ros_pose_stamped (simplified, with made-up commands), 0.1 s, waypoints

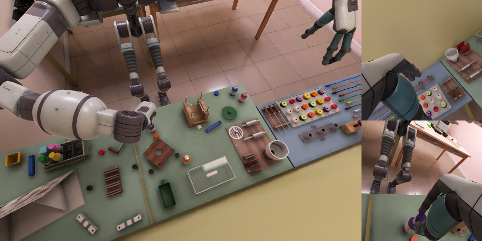R 623 -42 98, 0 0 -100, -85 52 0, 9, tips 22 37 153, 24 77 155, 9 56 79. L 599 659 325, 0 0 -100, -100 0 0, 119, tips 22 14 152, 30 -130 154, 6 -130 154. Base. Camera 957 14 767, -41 12 -91, 27 96 0
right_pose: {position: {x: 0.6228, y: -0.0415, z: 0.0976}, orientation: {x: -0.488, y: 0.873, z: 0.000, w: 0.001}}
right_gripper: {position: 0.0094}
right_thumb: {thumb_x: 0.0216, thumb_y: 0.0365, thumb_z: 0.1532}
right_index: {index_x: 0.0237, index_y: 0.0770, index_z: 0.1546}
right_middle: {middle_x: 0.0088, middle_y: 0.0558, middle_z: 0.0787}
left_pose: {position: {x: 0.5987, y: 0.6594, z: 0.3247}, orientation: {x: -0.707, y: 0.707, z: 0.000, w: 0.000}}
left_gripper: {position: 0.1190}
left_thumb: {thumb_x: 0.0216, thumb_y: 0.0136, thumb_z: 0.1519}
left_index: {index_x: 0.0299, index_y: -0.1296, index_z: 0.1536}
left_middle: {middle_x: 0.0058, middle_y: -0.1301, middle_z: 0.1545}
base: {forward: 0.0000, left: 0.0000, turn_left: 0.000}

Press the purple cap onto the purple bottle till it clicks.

right_pose: {position: {x: 0.6228, y: -0.0415, z: 0.0936}, orientation: {x: -0.488, y: 0.873, z: 0.001, w: 0.004}}
right_gripper: {position: 0.0000}
right_thumb: {thumb_x: 0.0222, thumb_y: 0.0432, thumb_z: 0.1510}
right_index: {index_x: 0.0244, index_y: 0.0713, index_z: 0.1533}
right_middle: {middle_x: 0.0088, middle_y: 0.0558, middle_z: 0.0786}
left_pose: {position: {x: 0.5987, y: 0.6600, z: 0.3246}, orientation: {x: -0.707, y: 0.707, z: 0.000, w: 0.000}}
base: {forward: -0.0002, left: 0.0000, turn_left: 0.000}
